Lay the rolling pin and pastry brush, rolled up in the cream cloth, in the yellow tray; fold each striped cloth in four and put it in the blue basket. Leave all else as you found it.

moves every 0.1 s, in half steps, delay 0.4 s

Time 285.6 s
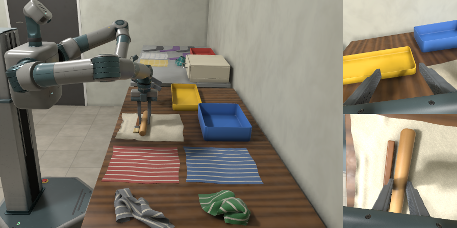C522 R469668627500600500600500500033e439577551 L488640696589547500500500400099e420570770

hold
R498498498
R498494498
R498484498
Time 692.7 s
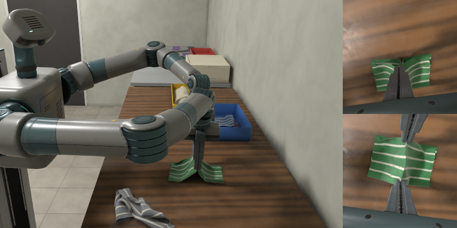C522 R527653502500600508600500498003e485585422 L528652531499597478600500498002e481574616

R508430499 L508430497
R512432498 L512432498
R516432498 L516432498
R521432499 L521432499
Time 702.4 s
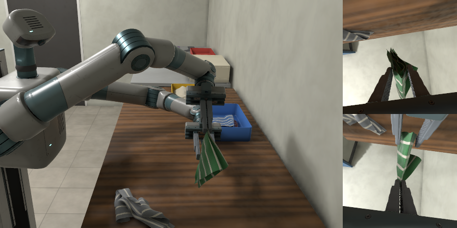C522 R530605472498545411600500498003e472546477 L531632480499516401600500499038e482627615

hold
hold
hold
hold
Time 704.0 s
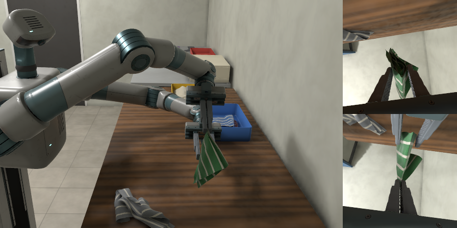C522 R530605472498545411600500498003e472546477 L531632480499516401600500499037e482627615

hold
L497498497500500500497
hold
L497498499500500500497
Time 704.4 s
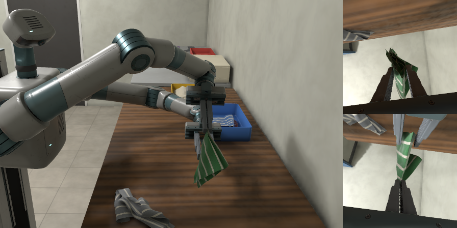C522 R530605472498545411600500498003e472546477 L531632480499516401600500499029e482627615

hold
L497498499500500500497
hold
L497498499500500500497
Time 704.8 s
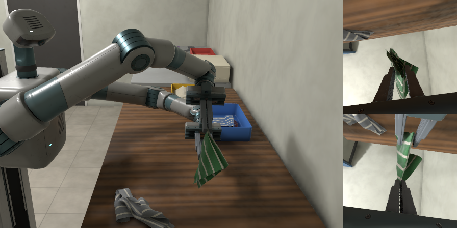C522 R530605472498545411600500498003e472546477 L531632480499516401600500499023e482627615

hold
L497498499499500498497
hold
L499500496500500500497
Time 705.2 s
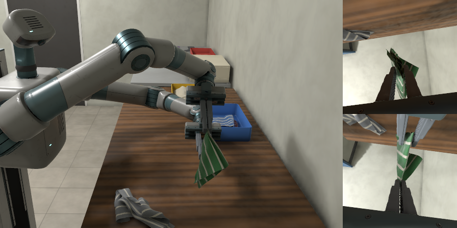C522 R530605472498545411600500498003e472546477 L531632480498516401600501499017e482627615

hold
L497498497500500500497
L497498499
L497498499500500500497
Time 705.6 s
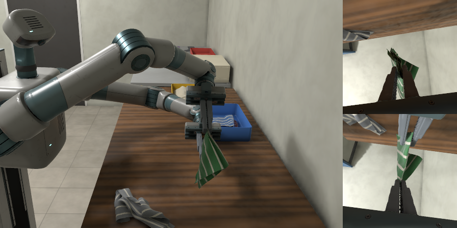C522 R530605472498545411600500498003e472546477 L531632480499516401600500499011e481628615

hold
hold
hold
hold
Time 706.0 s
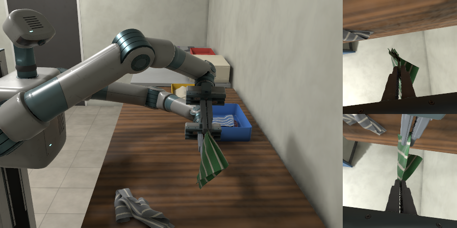C522 R530605472498545411600500498003e472546477 L531632480499516401600500499004e481628615

L497498499500500500507
hold
hold
hold
hold
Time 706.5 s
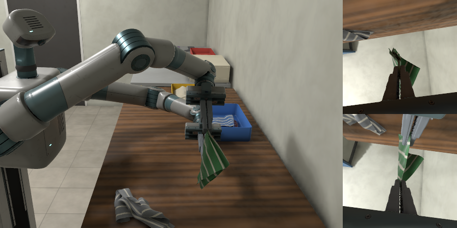C522 R530605472498545411600500498003e472546477 L531632480498516401600501499004e481628614

L497498499502500499492
hold
hold
hold
hold
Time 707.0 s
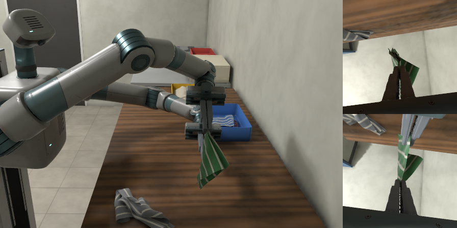C522 R530605472498545411600500498003e472546477 L531632480498516401600501498004e481628615

R497498503506500500500 L498494507506500498500
R499498509513500500500 L500490519512500498500
R500498519521500499500 L500486536521500499500
R500498525529500498500 L502484548528500501500
R502500529534500499500 L503482556534500501500
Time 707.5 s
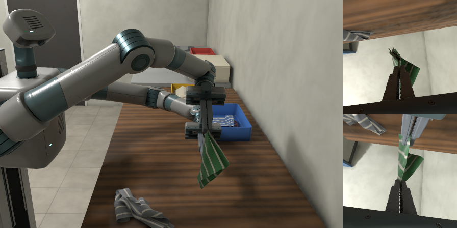C522 R530605472498545411600500498003e472546477 L531632480498516401600500499004e482627615

R502500529535502498500 L503482558536500500500
R504500528534500499500 L503482558536500500500
R504500528534500499500 L503482558536500500500
R504498528534500501500 L503482558535500498500
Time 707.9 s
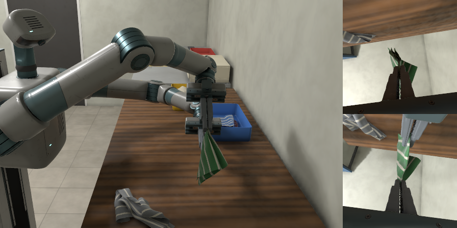C522 R530605476499555417600500498003e472544474 L532631486499527404600500499004e482615620

R502500529536500500500 L503482558535500498500
R502500529536500500500 L503482558535500498500
R502500529535500498500 L503480556534500501500
R504500528534500499500 L503478552534500501500
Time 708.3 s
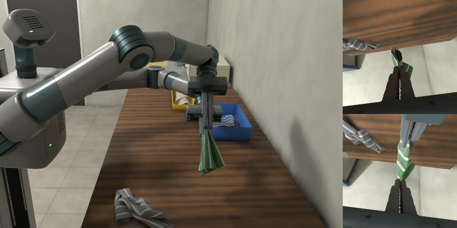C522 R531606481499570429600500498003e472542469 L533628496499546411600500499004e481599623

R504500528535500498500 L504478547536500500500
R505502526536500500500 L504476543536502500500
R505504526536500500500 L506474540536500500500
R504504524534500501500e506506464 L506472540536500500500
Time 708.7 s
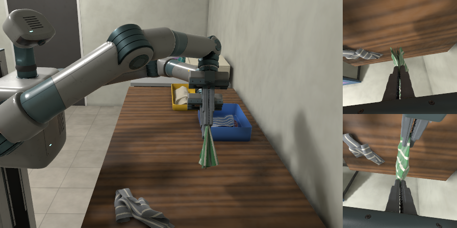C522 R532606486499583444600500498003e472541463 L534625506499562422600500499004e480587624

R505504526534500499500 L505472539536500500500
R505502526534500499500 L504472541535500498500
R505502526535500498500 L503472539534500499500
R504502524536500500500 L505472539534500499500
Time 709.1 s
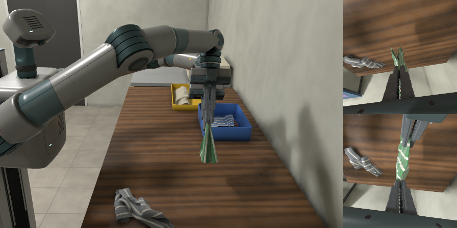C522 R533607491499592462600500498003e473541456 L535622513499576435600500499004e480575620

R504502524536500500500 L505474539536500500500
R505504526536500500500 L505474539536500500500
R504504524534500499500 L505474539536500500500
R503502522530500500500 L504476535530500500500
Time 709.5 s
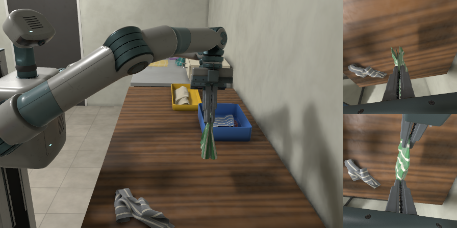C522 R534607495500598480600500498003e473542448 L536617520500587451600500499004e479566615

R502500518523500500500 L503480527525500500500
R501500510515502499500 L500486517
R500500506508500499500
hold
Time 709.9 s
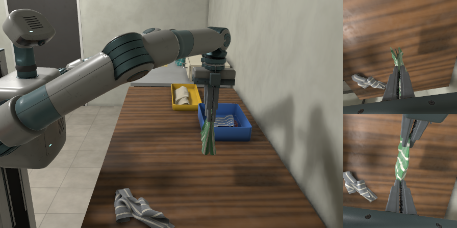C522 R536608500500600499600500498003e474544440 L537613527500595469600500499004e479558608

hold
hold
hold
hold
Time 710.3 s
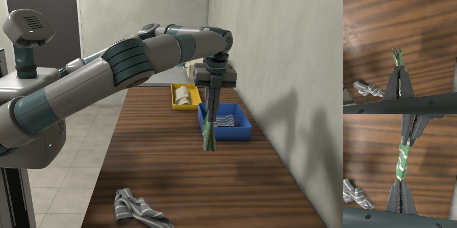C522 R536608502500600508600500498003e474546437 L538611529500597478600500499004e479555605

hold
R495500498
hold
hold
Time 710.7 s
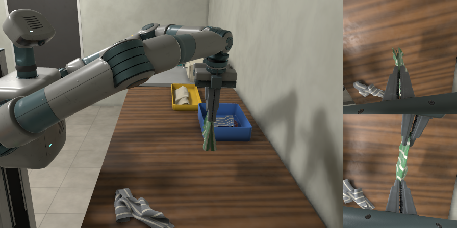C522 R536608502500600508600500498003e474546437 L538611530500597478600500499004e479555605

hold
hold
B501505500
B501513500
B502523500
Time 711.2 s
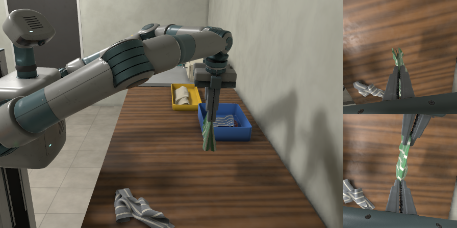C522 R536609502500600508600500498003e474546437 L538611529500597478600500499004e479555605

B504532501
B505542501
R499498504 B506550501
B506556501
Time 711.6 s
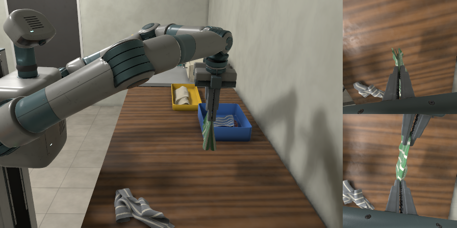C522 R537609505500600509600500498003e475546441 L538611533500598478600500499004e479555610

B507561502
B507566501
B508570501
B508572501
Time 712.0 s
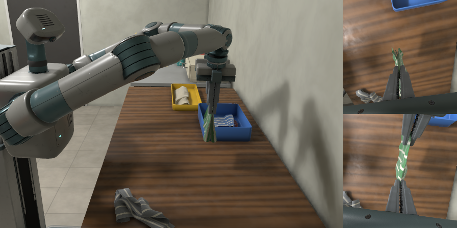C522 R540609526500600509600500498003e478546461 L542611554500597478600500499004e482556630

B509573502
B508573502
L497498499 B508571502
B508567501
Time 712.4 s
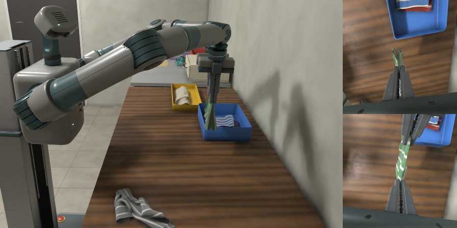C522 R544608554500600509600500499003e482546489 L545611582500597478600500499004e486555658

B508562501
B506556501
B505550501
B505542501
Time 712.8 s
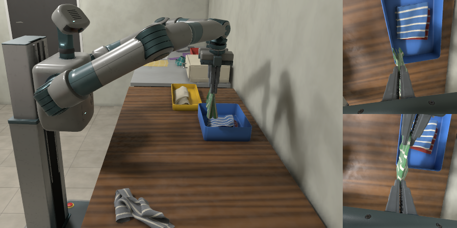C522 R548608585500600508600500499003e487546519 L550611613500597477600500500004e490555688

B504534501
B503524501
B501514500
hold
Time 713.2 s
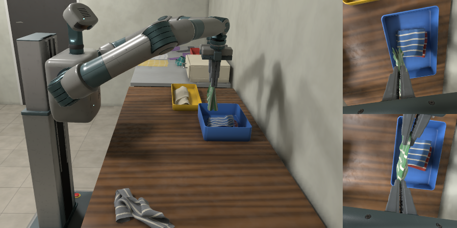C522 R551608606500600508600500499003e490546540 L552611634500597477600500500004e492555709

hold
hold
hold
hold
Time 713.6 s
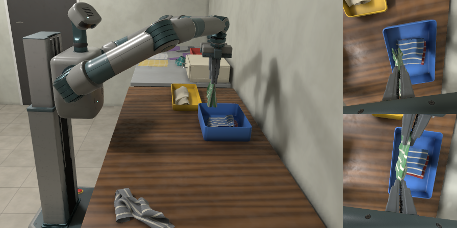C522 R552609613500600508600500499003e491546547 L553611641500597477600500500004e493555716

hold
hold
hold
hold
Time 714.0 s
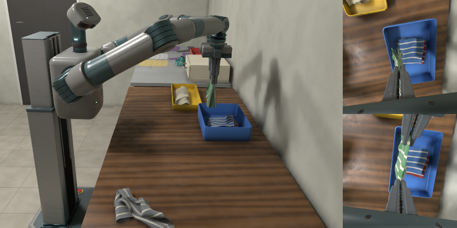C522 R552609613500600508600500499003e491546547 L553611641500597478600500500004e493555716

hold
hold
hold
hold
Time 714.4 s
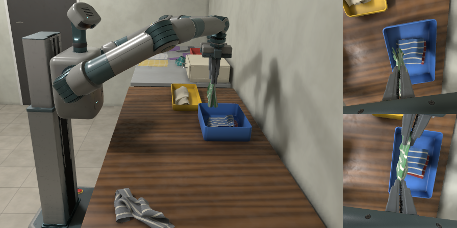C522 R552608613500600508600500499003e491546547 L553611641500597478600500500004e493555716

hold
hold
hold
hold
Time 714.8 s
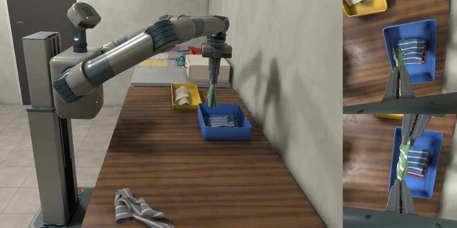C522 R552608613500600508600500499003e491546547 L553611641500597478600500500004e493555716

hold
R498504501497500499500 L498508501498500501500
R498512501494500500500 L498518501494500500500
R497522503489500499500 L496532501489500499500
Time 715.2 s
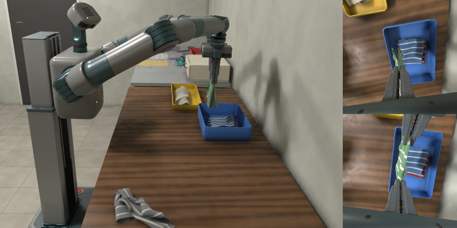C522 R552609613500600508600500499003e491546547 L553611641500597478600500500004e493555716

R499530504487500500500 L497540503487500500500
R498534507485500501500 L497546503485500501500
R498536507485500501500 L497548503485500501500
R499536504485500499500 L496548501485500499500
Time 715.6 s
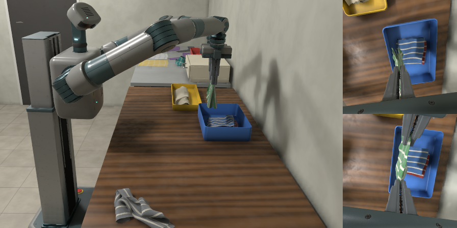C522 R552610613500600506600500499003e492546549 L553614641500597475600500500004e493558718

R499534504485500499500 L496548501485500499500
R499534503485500499500 L498548501485500499500
R497534503485500501500 L498548501485500501500
R499534504485500499500 L498548501485500501500
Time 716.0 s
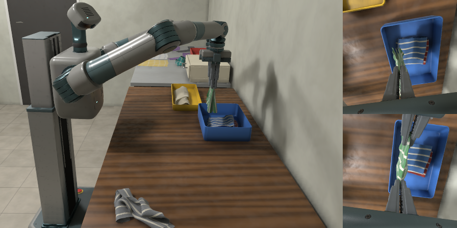C522 R552616614499600498600501499003e493548554 L553622642500595467600500500004e493564724

R499534504485500499500 L496548501485500501500
R497530505487500500500 L496540501487500500500
R496524501489500499500 L496532501489500499500
L497518499
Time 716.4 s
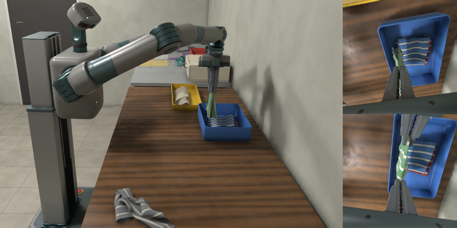C522 R552622615499599489600501499003e494550560 L553630642500591460600500500004e493571730

hold
hold
R497498499
hold
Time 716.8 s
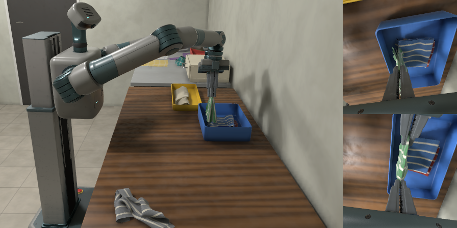C522 R552627616499598482600501499003e495552565 L553637642500589454600500500004e492577734

hold
hold
hold
R499504496 L497504499
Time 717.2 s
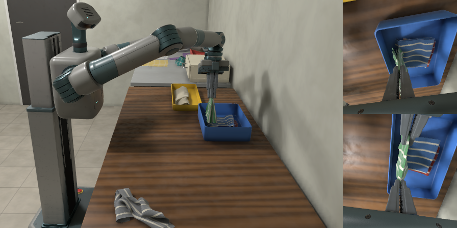C522 R552627616500598482600500499003e495552565 L553637642500588453600500500004e492577734

R499512496 L496512499
R499522496 L497522499498500501500
R499528498 L499528498
R506528498503500501500 L506530498
R512528498 L512526498
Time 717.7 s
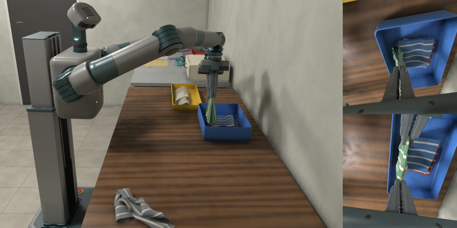C522 R552628616500598482600500499003e496553565 L553638642500588453600500500004e492578734

R520524496 L518524498
R524522496 L525520498
R528518497499500498500 L527518497
R528516497 L529516499
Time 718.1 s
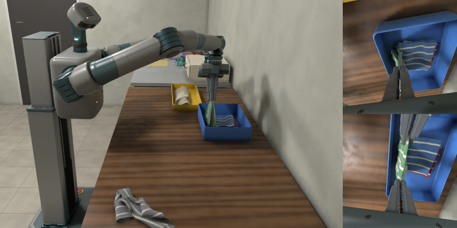C522 R553633616499598483600501499003e497555565 L554642642499588452600501500004e493581734

R528514497 L529514499
R528514497 L529514499
R528516497 L529514499
R528516497 L528516497
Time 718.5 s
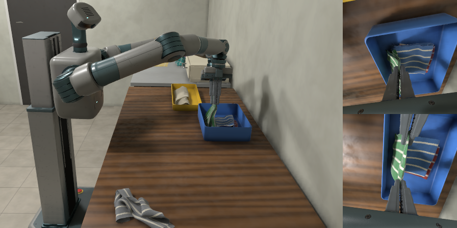C522 R558636616499599483600501499003e499560567 L558646642499588452600501500004e495583731

R527516497 L527518497
R527518497 L527518497
R525520498 L525520498
R525522498 L525520498
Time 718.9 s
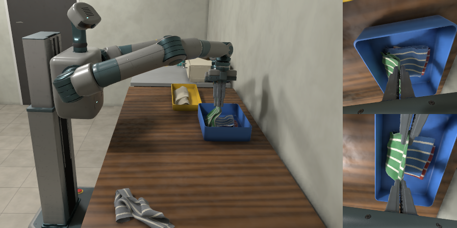C522 R563639616499599483600501499003e500564570 L564649642499588452600501500004e497585728

R525522498 L525520498
R525520498 L525520498
R520518497 L520518497
R514516497 L516514499
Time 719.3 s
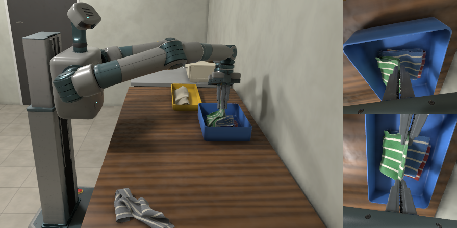C522 R568642616499598483600501499003e501569574 L568652642499588452600501500004e499588724

R508508497
L504502499
hold
R497498497
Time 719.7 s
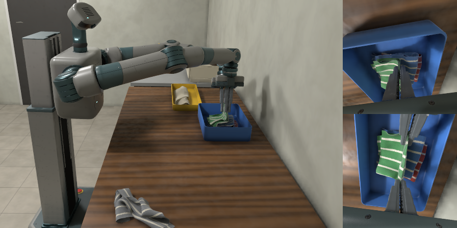C522 R572646616499598483600501499003e502574578 L572656642499588452600501500004e501591721

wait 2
R501502497502498499500 L497498499503498503500
R506508498506496500500 L499498498506496506500
R511516496510492499500 L501500497511494509500
R518520496514490497500 L503502497515492512500
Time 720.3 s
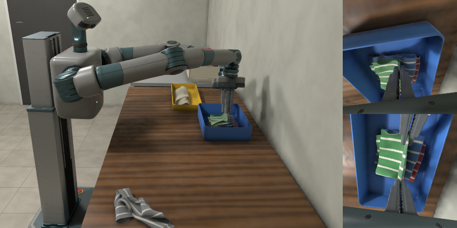C522 R573647616499598483600501500003e502575579 L573656642500588453600501500004e501591720

R520524496516488497500 L504502499515492514500
R520524497516488499500 L503500497516490516500
R518526498516488499500 L504500499516490516500
R518524498516488497500 L504502499516490516500
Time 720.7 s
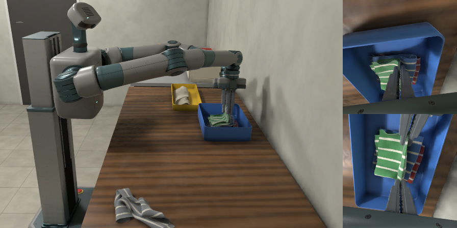C522 R575649616500599487600500503003e503577577 L574657642497590457600505503004e503590716

R516522499516486497500 L504502499516490516500
R516522497514486497500 L502502499516488516500
R514520497514486497500 L502502499515488514500
R514520497513486496500 L502502499513488515500
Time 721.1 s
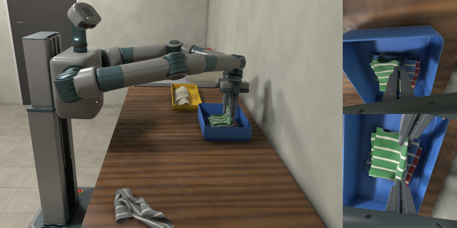C522 R579653616501600496600499510003e504580574 L575657642491593464599513509004e506589707

R512516498511488496500 L502502499513490513500
R508514497509490497500 L499502498510492511500
R504508499
hold
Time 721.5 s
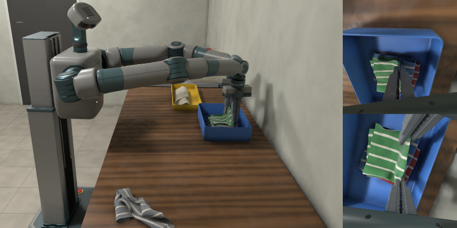C522 R582657615503600504598496518003e505583570 L576658642485595471596521517004e508589696

hold
hold
hold
hold
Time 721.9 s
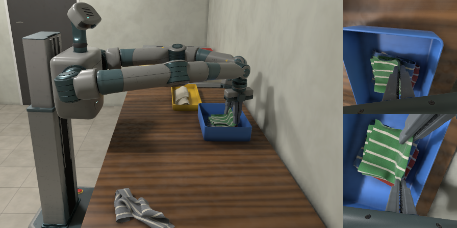C522 R583659615504600508597494522003e506585568 L576659642481595475595525521004e509590689

hold
hold
L494496502
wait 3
L496498501
hold
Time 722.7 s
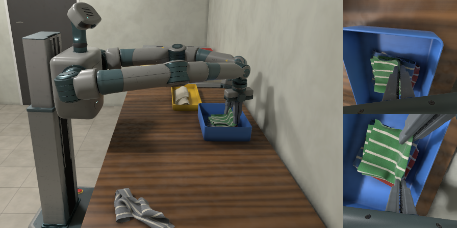C522 R583659615504600508597494522003e506585568 L576659642481595475595525521004e509590690

hold
R496496499500500500513 L496494501499500498518
R497494499 L498490501
R497490499 L500482500500500494500
R497488499 L504480499499502492500
R497486499501502497500 L508478499501502489500
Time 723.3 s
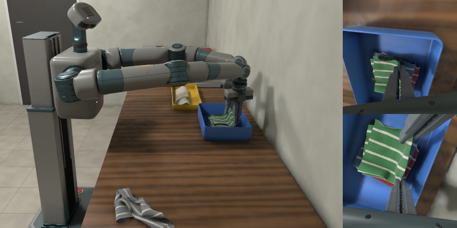C522 R583659615504600508597494522008e506585568 L576659642481595475595525521012e509590690

R499486498 L511480501501504489500
R501486496501504496500 L513482500502504487500
R503486495501506496500 L515482499502506487500
R500482494501508496500 L517484501502506487500
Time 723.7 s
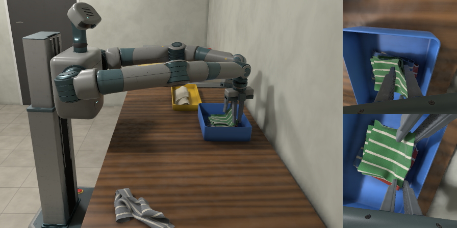C522 R584658615504600509598494521016e505585569 L577656642485596475596521521022e508588692

R500480494501508496500 L517486501502508487500
R499478492501508496500e499486503 L519488500502508487500
R500478494501508497500e498490507 L517490501502508487500
R498476494501506497500 L515488501503508489500
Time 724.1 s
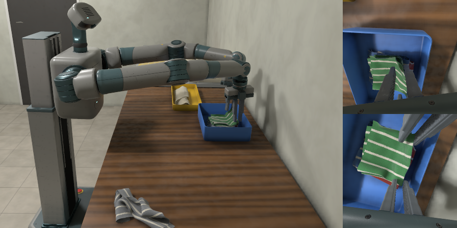C522 R584656615506599509598492518016e505583567 L580653643491597476597514518022e508585693

R496476495502506499500 L511484501501506489500
R496476493502506499500 L506482500501506491500
R493476492502506499500 L503482501499506492500
R494476494 L503482501500506494500
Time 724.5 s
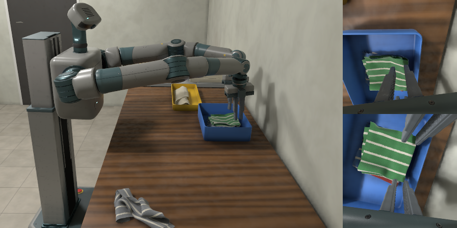C522 R585652614509599509599490514016e505579566 L584652643497597477599507513022e507584693

R494476494501504497500 L501482502500504494500
R494480494501504497500 L500484500500504494500
R494484494502504499500 L500486500
hold
